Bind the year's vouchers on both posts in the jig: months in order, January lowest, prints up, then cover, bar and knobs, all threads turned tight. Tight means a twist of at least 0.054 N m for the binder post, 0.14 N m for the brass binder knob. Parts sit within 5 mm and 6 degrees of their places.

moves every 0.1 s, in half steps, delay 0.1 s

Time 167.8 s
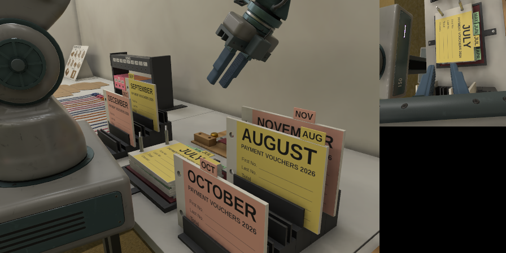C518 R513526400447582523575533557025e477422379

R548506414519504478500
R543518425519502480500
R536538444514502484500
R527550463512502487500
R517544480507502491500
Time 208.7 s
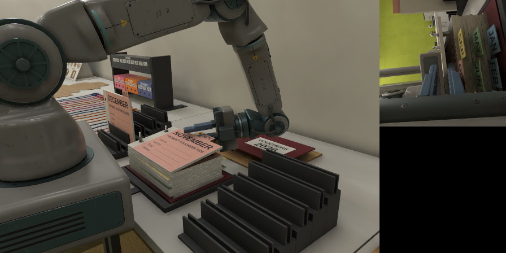C518 R494566437401512495512599503018e515484413

R517446506513498480500
R503436508518498472500e470404480
R484438512520498468500e459394478
R468444514520496468500
R460452515520496470500
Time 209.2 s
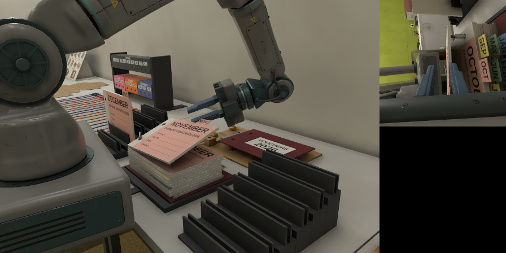C518 R496552439406533497532593517024e508464408

R458454514520498470500
R458454514520498468500
R455452516520496468500
R455452518520496468500
R457454518518498468500
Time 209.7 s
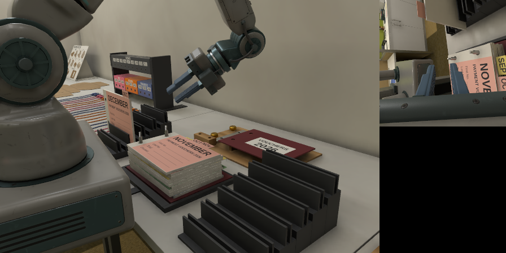C518 R485539443419559503556575535024e490439402

R450462527518498470500
R440472540520498472500
R432486555520498472500
R424492566518498472500
R422496572516498474500
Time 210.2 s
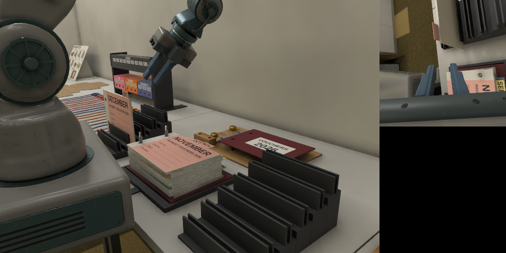C518 R470531452438577514573549548024e469423394

R422496572518498474500
R422496572518498474500
R422498570518498474500
R428508567518498474500
R442520559515498476500
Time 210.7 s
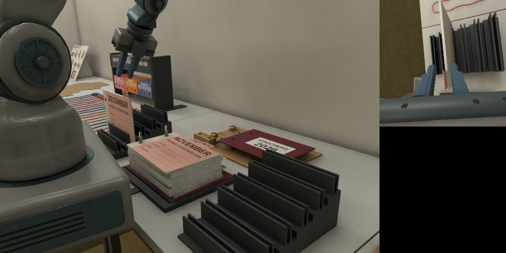C518 R448530472459587526580522555024e455419394

R459536547513498482500
R473548537510500485500
R485544524508500489500
R492530513505500495500
R497514504502500498500
